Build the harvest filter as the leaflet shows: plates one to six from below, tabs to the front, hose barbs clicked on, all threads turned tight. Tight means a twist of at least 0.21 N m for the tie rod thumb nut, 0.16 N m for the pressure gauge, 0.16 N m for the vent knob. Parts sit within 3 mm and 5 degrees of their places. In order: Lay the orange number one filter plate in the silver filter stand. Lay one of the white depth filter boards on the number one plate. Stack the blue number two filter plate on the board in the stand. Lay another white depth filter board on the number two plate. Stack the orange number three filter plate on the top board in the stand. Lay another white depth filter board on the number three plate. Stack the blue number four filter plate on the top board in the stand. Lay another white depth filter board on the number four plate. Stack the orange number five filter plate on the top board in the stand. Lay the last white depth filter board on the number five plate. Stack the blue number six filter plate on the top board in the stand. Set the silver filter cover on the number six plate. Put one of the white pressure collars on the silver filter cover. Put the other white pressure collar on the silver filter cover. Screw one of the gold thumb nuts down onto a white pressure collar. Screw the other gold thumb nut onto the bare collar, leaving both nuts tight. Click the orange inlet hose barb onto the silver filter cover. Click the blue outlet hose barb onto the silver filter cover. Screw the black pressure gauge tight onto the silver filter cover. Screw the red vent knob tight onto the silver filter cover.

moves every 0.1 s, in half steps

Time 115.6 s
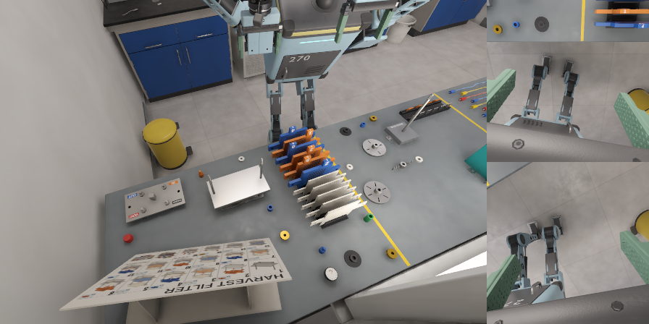C555 R508603436500600500401500487110e450554486 L578585418500600500401500488110e641557454

hold
R500494500 L500494500e499506492
R500480502e501482506 L500480502e498510480
R500464502498500500500e503464508 L500464502498500500500e495502476
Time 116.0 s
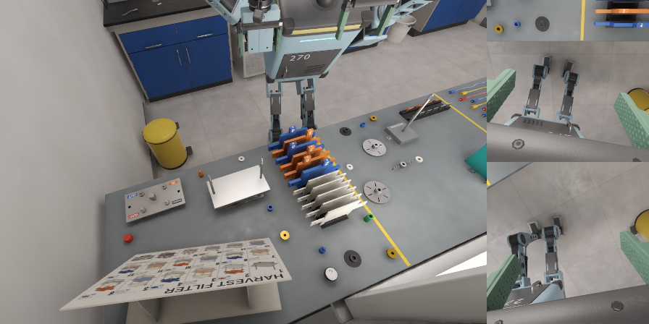C555 R508600436500600500401500487110e450552486 L578581418500600500401500488110e640558452

R500452502e503454510 L500452502e490490481
R500448502e505452510 L498446502e487474493
R500454500e505454508 L498454502e492464503
R500458500e503454506 L500458502e495462507
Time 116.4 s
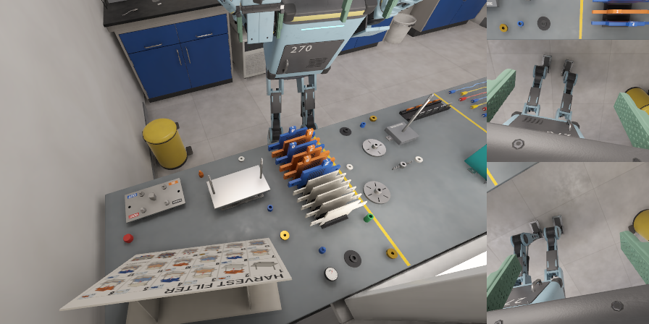C555 R508589436500600499401500487110e451542488 L578570419500600499401500488110e638553450

R500462500e503454506 L500462500e497462506
R500462500e503452508 L500462500e497460508
R500466498e502452504 L500468498e497462508
R500478496e502454500 L502480496e500468504
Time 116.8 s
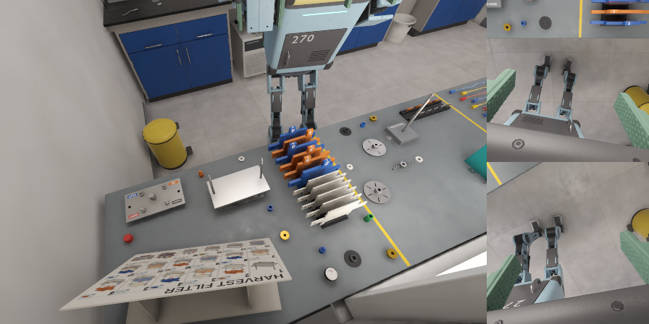C555 R508581436500600499401500487110e452531489 L578562419500600499401500488110e637544452

R500496496502500500500e502474496 L501498494502500500500e502486500
Re499494494 L501506494
R500504498
hold
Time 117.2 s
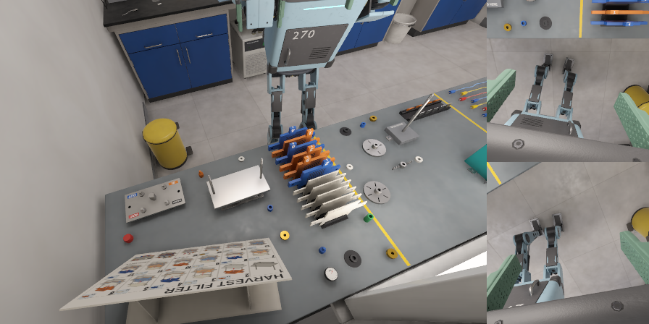C555 R508581435500600501401500487110e452528488 L578563418500600500401500488110e638543452

hold
hold
R498498500
R492498499500502500500
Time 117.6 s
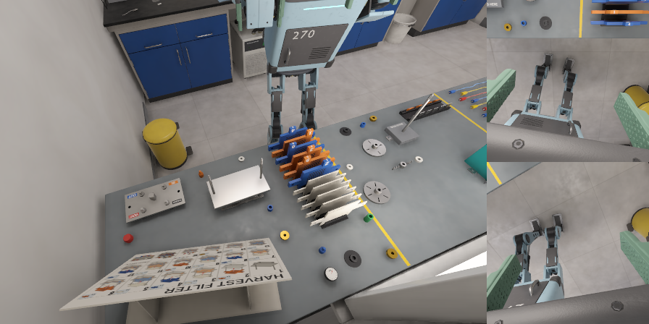C555 R508581436500600500401500487110e452528488 L578563418500600500401500488110e638543452

R484498498498506498500
R475498497498508496500
R468498497498510496500e482514520
R461498496495512494500e479516526
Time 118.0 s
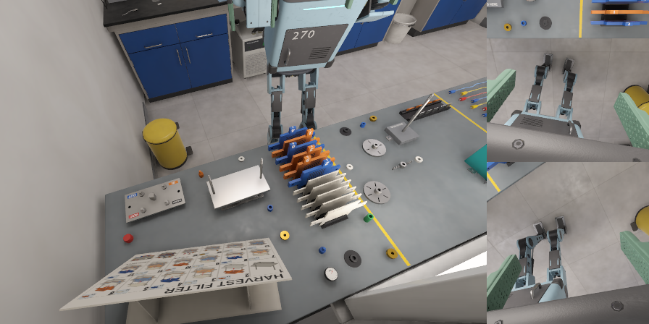C555 R502581435502600498400502494110e448531491 L578563418500600500401500488110e638543452

R455500497495514494500e473524527
R449504497495516494500e469530527
R447508498497518492500e465536528
R445512498497518490500e463542528
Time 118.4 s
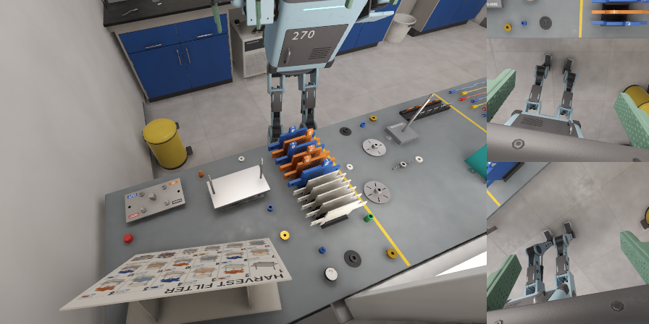C555 R491582434508600494401509507110e441538497 L578562418500600500401500488110e638543452

R443518498497516488500e463548526
R443524498499516488500e462554524
R448530500501516488500e462560520
R456538499501514488500
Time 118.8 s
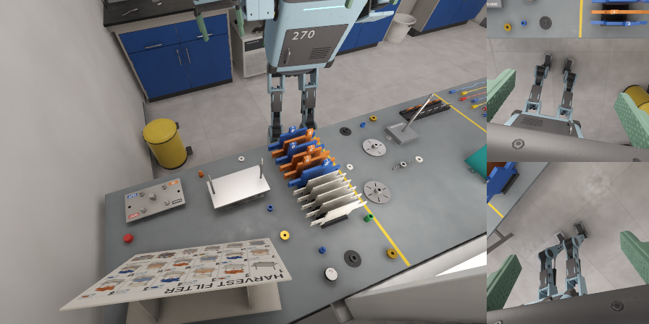C555 R479588434517598492403519518110e433550503 L578562418500600500401500488110e638543452

R463544496501512488500
R471550493503510488500e470572499
R481552490505506487500e473576491
R493556487505502487500e480576480
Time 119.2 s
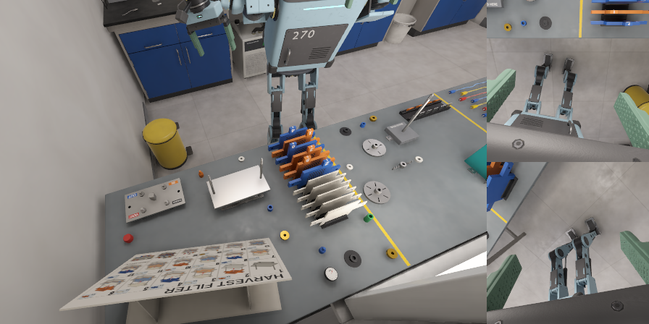C555 R473599432527596493407528525110e426566503 L578562418500600500401500488110e638543452

R504556483505500489500e485574471
R516554482505498491500e490570463
R526552479505494493500e495564454
R534550478506490497500e502556443
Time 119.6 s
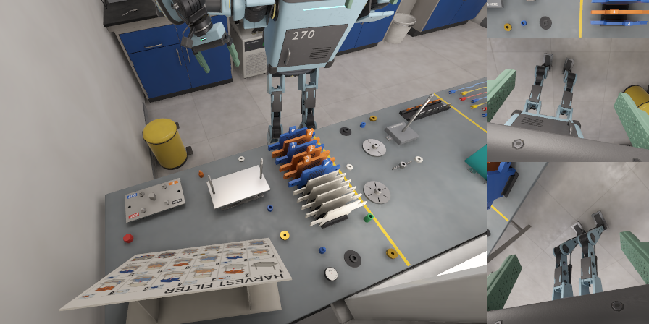C555 R477611428533594498408533523110e424582495 L578562418500600500401500488110e638543452

R542546475504488500500e508552441
R548540475504486502500e513542438 Le500502500
R550532477502486504500e517530436
R556530474501484508500e524522425
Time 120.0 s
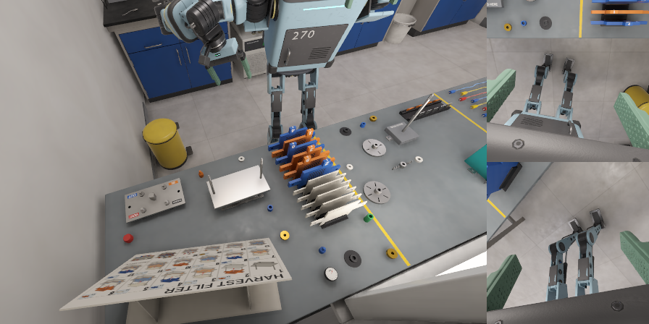C555 R488619422531595504406531514110e426591481 L578562418501600500401501488110e638543452

R554526476499484510500e525514433
R548518481499484512500e526504439
R546514483498484514500e526498443
R542512483496486515500e530492444
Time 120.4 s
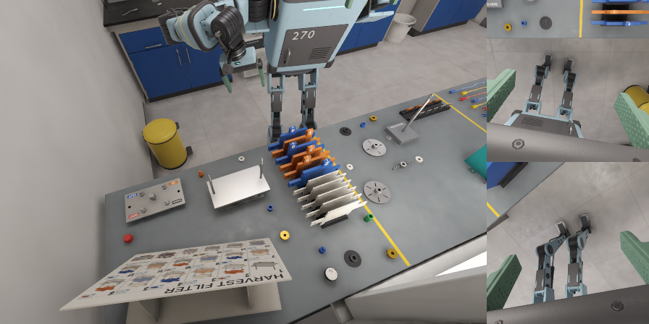C555 R498623418521598506402521502110e432592467 L578562418501600500401500488110e638543452

R537508484496486515500e527486453
R531506487496488515500e526482459
R527502487496490515500e524482463
R523500489495490513500e525478467
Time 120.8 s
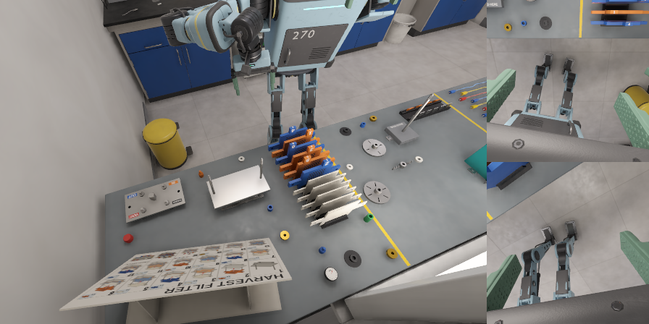C555 R505624415509599504401510493110e438589457 L578562418500600500401500488110e638543452

R517502490495492513500e518482476
R513500493495494511500e516486480
R512498495495496509500e516488482
R508498495497496506500e513490487
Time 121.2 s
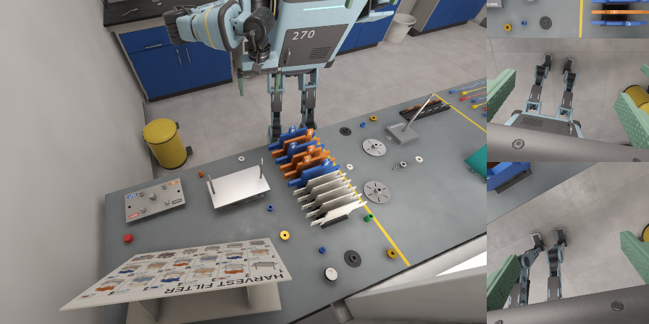C555 R508624413501600500401502488110e442585452 L578562418500600500401500488110e638543452

R504500496498496504500e509492491
R502500498
hold
hold
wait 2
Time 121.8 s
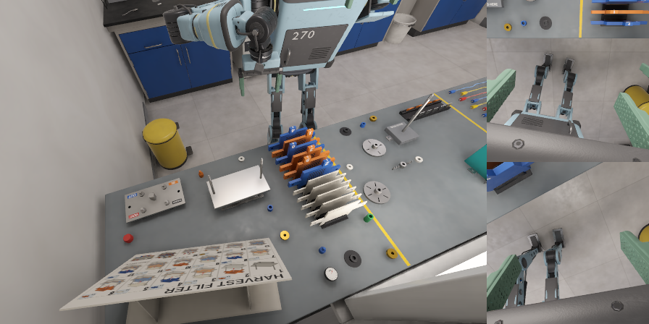C555 R508624413500600500401500487110e443584451 L578562418500600500401500488110e638543452

L498502500500500502500
L492502501503500506500
L488502503503498510500
L485504506503498512500e508502499
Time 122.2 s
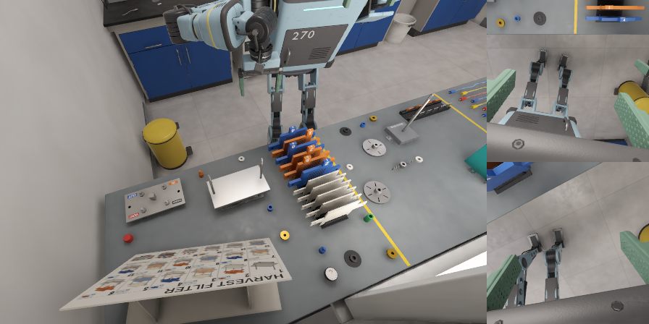C555 R508624413500600500401500487110e443584451 L576563419495600502401495487110e638544452

L479504506506498515500e510504499
L475504509506498519500e512506497
L471502509509496523500e516510496
L465500512511494527500e518512496
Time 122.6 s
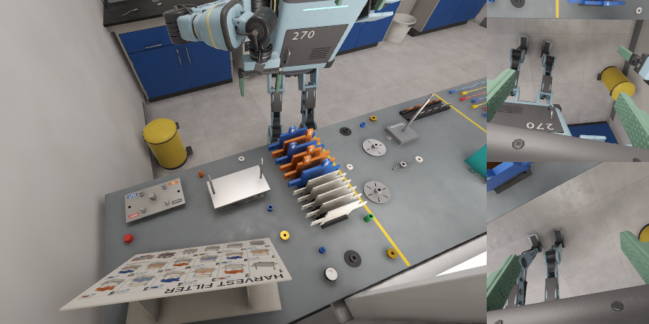C555 R508624413500600500401500487110e443584451 L570563421480598507403481484110e641545451

L462494516513492531500e517512494
L460492518518492534500e521516494
L458484521520490538500e523516493
L456478521522488540500e525520493
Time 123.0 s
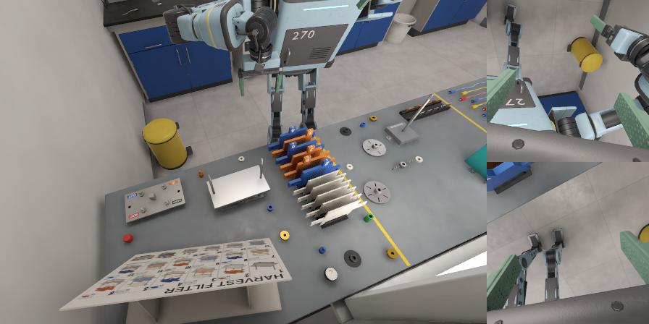C555 R508624413500600500401500487110e443584451 L561561425454587517413459473110e645548450

L456470523527486541500e525520493
L458462523533486543500e525524493
L464450522537484542500e528524495
L470442517541482544500e530522497
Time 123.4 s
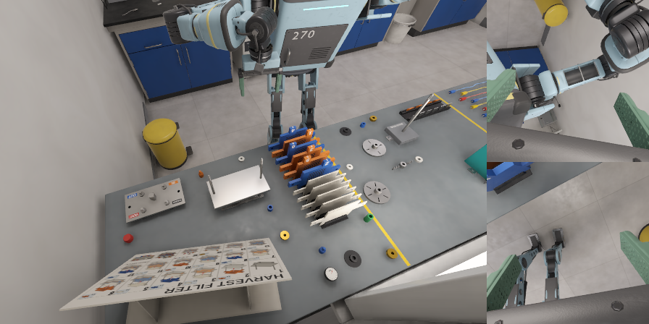C555 R508624413500600500401500487110e443584451 L552551430427561530433444451110e651553449

L475432513545480545500e534526498
L483426506551478545500e536532498
L494420499555478544500e536534498
L505416487559480544500e534532500
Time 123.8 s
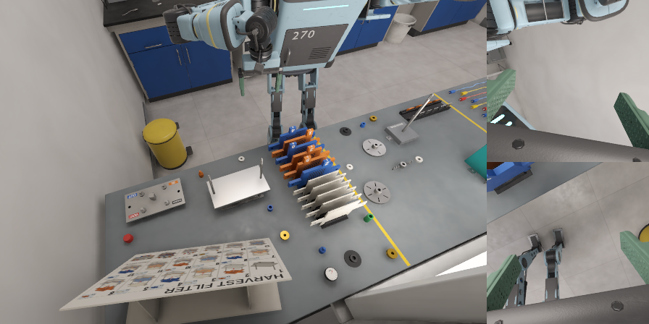C555 R508624413500600500401500487110e443584451 L549535431407520532462453420110e658558448

L514418476565480543500e534534500
L524420465569480541500e534534502
L535430452573480540500e537536504
L546438439575480540500e537536506
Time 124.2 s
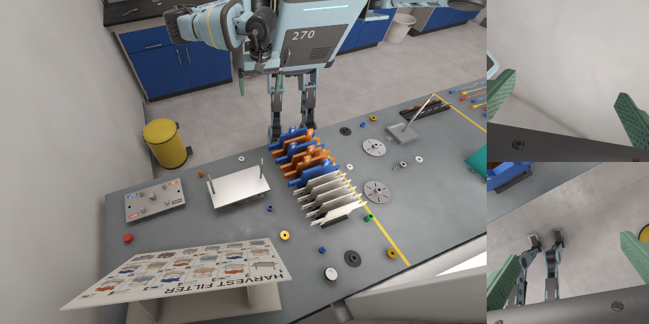C555 R508624413500600500401500487110e443584451 L555518422404477516485495401110e666565449

L555452428578482538500e535538506
L560468421580484536500e533534509
L563486415582484533500
L567506412584484531500
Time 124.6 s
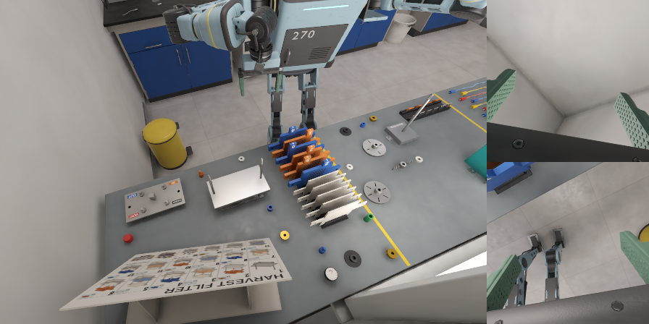C555 R508624413500600500401500487110e443584451 L568512404413454481491552415110e673573451

L571530412584484531500
L569548416584484529500
L566566422585486527500e530530517
L563584433583486525500
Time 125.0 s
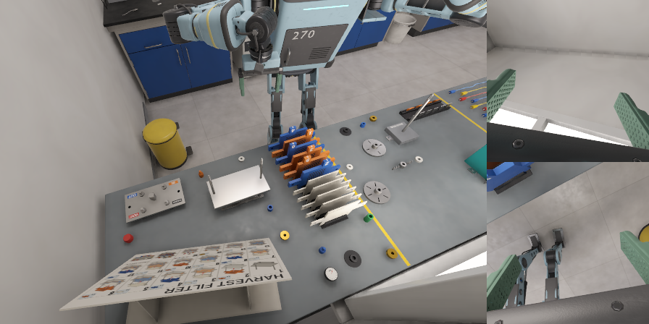C555 R508624413500600500401500487110e443584451 L583524386427463443483591463110e680580454

L560600445583486521500
L558612460583486519500e528524521
L554618476578486518500e526530519
L547626491576486514500e524526520
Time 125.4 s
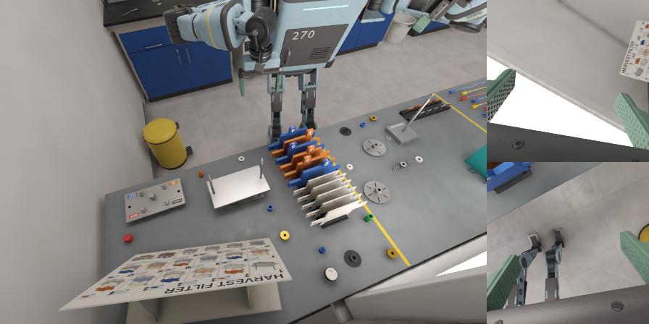C555 R508624413500600500401500487110e443584451 L596549378437496422470593519110e687587459

L545626505575486510500e522518522
L540622520573486508500e522518522
L538622534569486507500e520518522
L537618544565486503500e520520522
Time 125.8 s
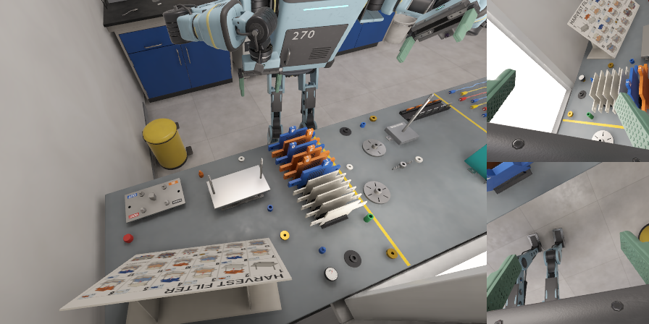C555 R508624413500600500401500487110e443584451 L605576384445535424460569561110e692591464

L536604554560488500500e518514522
L533600561558488498500e516514520
L531588565554488496500e514512519
L531580567552490494500e512512515
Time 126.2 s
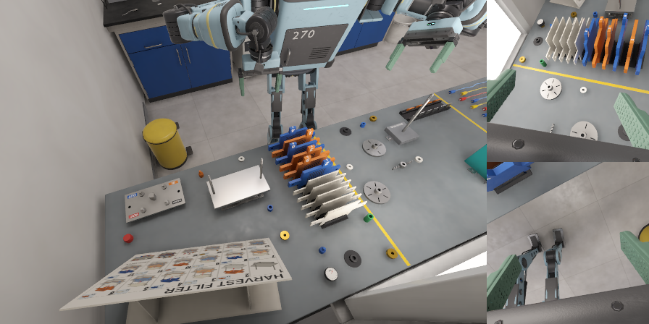C555 R508624413500600500401500487110e443584451 L612598398452566442455539580110e696595469

L531570567548492493500e512510515
L527558565541494492500e509508513
L527548563535494492500e510506515
L525542560533494492500e507506513
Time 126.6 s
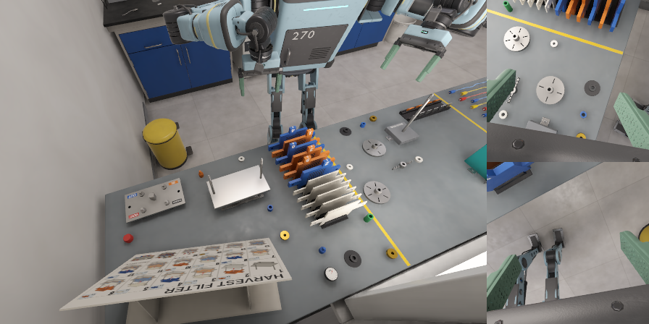C555 R508624413500600500401500487110e443584451 L619610412459583462452516586110e699597472

L522534552529494491500e505504510
L519528544523496491500e505504508
L516524538521498494500
L514516533517498494500
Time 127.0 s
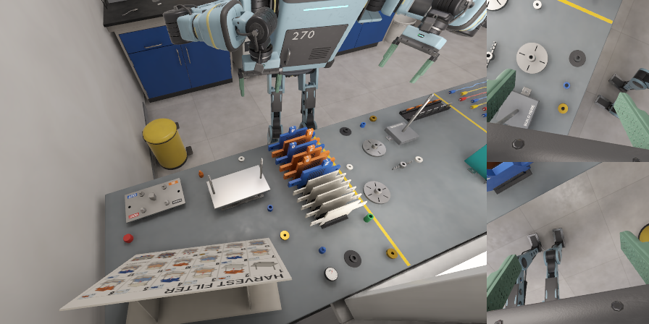C555 R508624413500600500401500487110e443584451 L623616422465591477450503586110e700598475

L511510523512498497500
L508508515508500497500
hold
hold
hold
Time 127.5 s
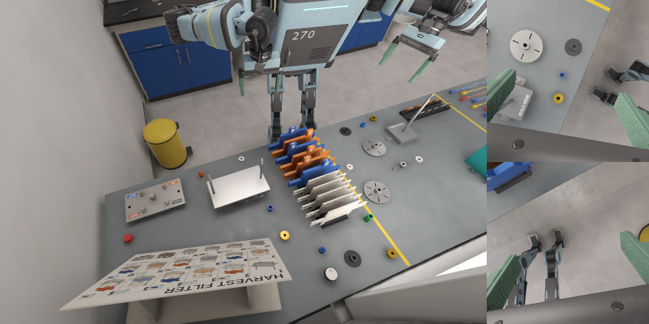C555 R508624413500600500401500487110e443584451 L624617425467592481450500586110e701598476

Le496512496
Le491526493
Le487534489
Le485538488
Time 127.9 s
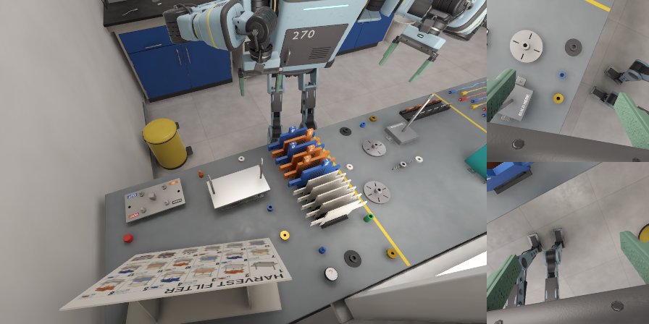C555 R508624413500600500401500487110e443584451 L624617425467592481450500586110e699602474

Le482540486
Le485532490
hold
hold
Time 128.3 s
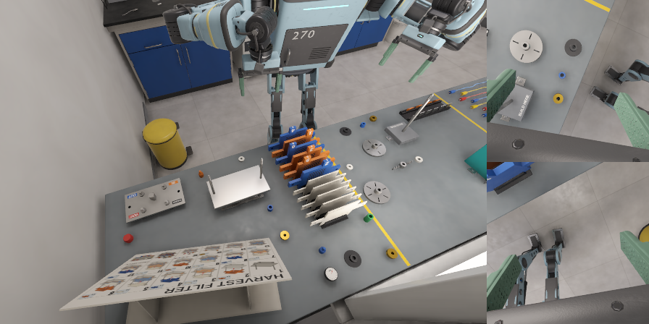C555 R508624413500600500401500487110e443584451 L624617425467592481450500586110e696608472

hold
L500500500
hold
E505504
E522520
E544539
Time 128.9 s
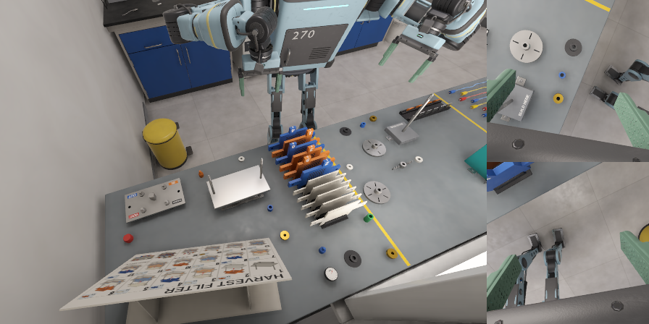C555 R508624413500600500401500487110e443584451 L624617425467592481450500586110e696608472

E555549
E545540
hold
hold
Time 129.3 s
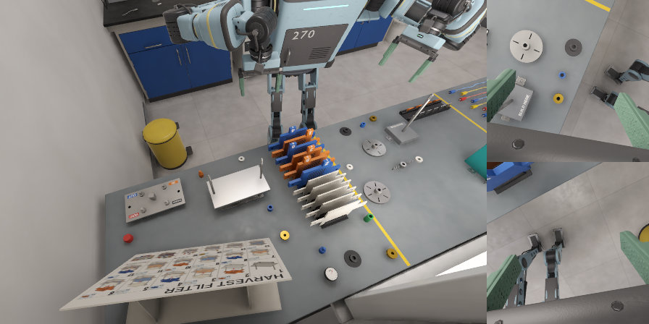C555 R508624413500600500401500487110e443584451 L624617425467592481450500586110e696608472

hold
hold
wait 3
B501498499
B503494497
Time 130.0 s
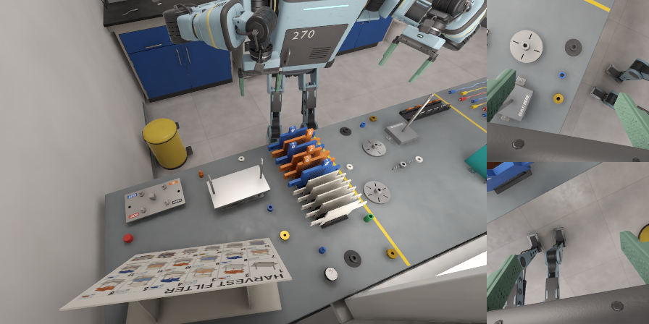C555 R508624413500600500401500487110e442584451 L624617424467592481450500586110e696608472

B505489495
B507484493
B510479491
B512475489
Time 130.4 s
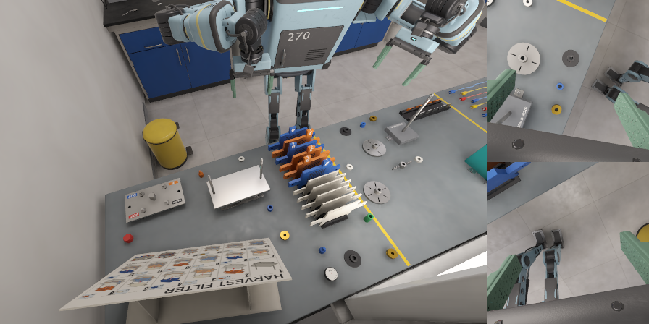C555 R499624410500600500401500489110e435584450 L616617420466592481452500587110e689608465

B513472488
B515469486
B516466485
B516465484
